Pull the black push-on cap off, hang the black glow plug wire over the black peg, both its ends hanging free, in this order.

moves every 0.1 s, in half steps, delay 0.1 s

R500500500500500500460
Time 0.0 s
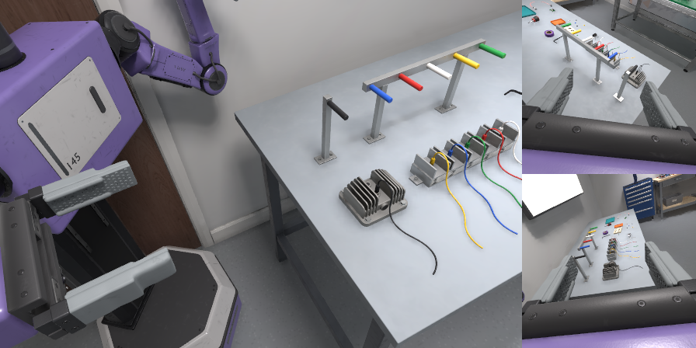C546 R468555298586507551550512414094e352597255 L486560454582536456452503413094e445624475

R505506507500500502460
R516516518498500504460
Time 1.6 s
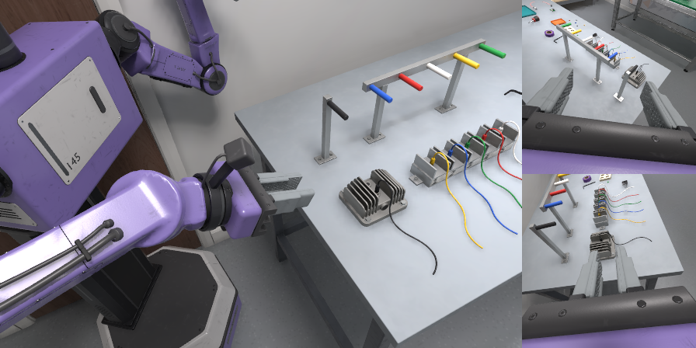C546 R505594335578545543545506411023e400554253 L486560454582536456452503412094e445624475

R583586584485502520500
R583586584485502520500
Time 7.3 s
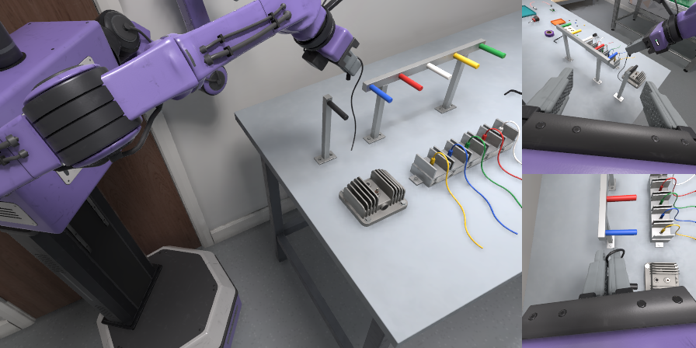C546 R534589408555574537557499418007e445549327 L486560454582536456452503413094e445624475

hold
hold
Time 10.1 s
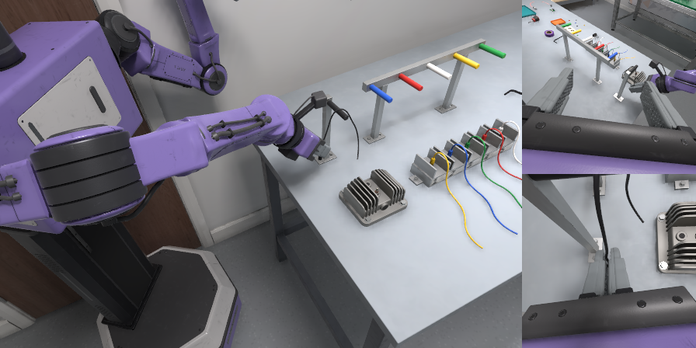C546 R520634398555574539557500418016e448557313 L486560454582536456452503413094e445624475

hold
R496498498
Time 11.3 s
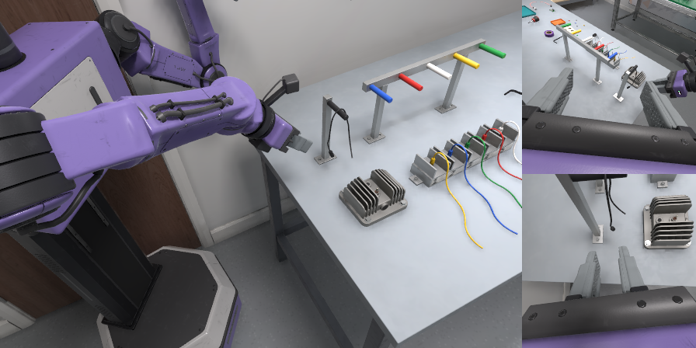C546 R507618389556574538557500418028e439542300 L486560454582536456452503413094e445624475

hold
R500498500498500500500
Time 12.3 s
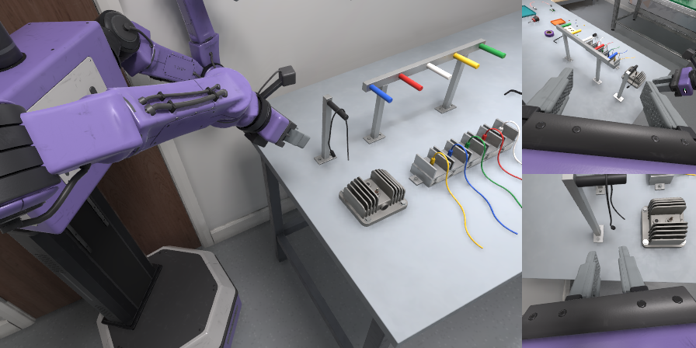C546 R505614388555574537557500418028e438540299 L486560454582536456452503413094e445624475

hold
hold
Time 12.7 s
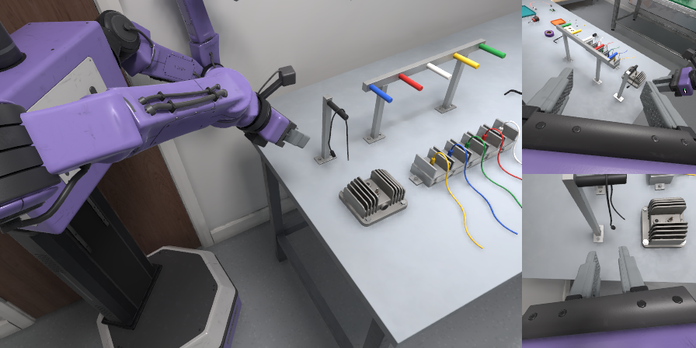C546 R505614388555574537557500418028e438540299 L486560454582536456452503413094e445624475

done
